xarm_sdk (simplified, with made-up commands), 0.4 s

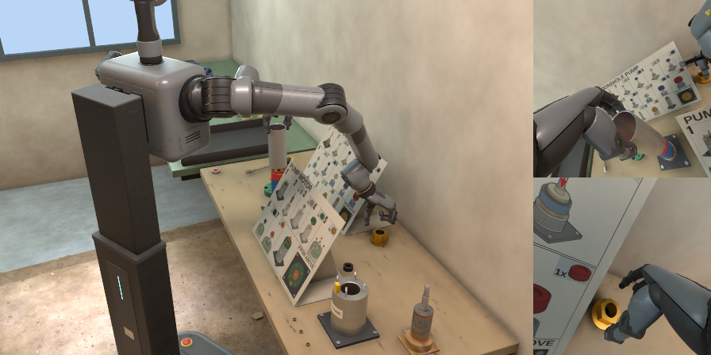R 553 -485 862, -1 0 -100, 60 -80 0, 50, tips 17 1 124, 28 91 125, 6 44 75, -13 40 66. L 492 -89 1131, 1 0 -100, -95 31 -1, 57, tips 17 -10 124, 27 -84 125, 6 -84 125, -14 -43 56. Base. Camera -847 -1141 1857, 68 56 -48, 63 -78 -2
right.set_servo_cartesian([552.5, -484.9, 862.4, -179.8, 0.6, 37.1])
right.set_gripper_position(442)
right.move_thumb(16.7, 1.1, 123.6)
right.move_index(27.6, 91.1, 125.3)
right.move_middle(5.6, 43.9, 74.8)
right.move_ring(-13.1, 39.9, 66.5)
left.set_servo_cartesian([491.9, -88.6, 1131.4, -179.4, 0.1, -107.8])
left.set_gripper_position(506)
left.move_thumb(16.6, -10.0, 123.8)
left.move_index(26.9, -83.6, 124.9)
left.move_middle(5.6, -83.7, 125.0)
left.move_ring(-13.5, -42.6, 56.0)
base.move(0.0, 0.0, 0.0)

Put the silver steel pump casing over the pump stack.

right.set_servo_cartesian([551.8, -483.9, 863.6, -179.9, 0.6, 37.1])
right.set_gripper_position(438)
right.move_thumb(16.8, 1.1, 123.7)
right.move_index(27.6, 90.6, 125.2)
right.move_middle(5.6, 44.0, 74.7)
right.move_ring(-13.3, 40.1, 66.0)
left.set_servo_cartesian([492.2, -93.0, 1110.5, -179.1, 0.0, -107.8])
left.set_gripper_position(376)
left.move_thumb(18.5, -30.0, 120.8)
left.move_index(26.9, -73.3, 124.3)
left.move_middle(4.6, -72.7, 122.9)
left.move_ring(-13.4, -42.5, 56.2)
base.move(-0.1, 0.0, 0.0)
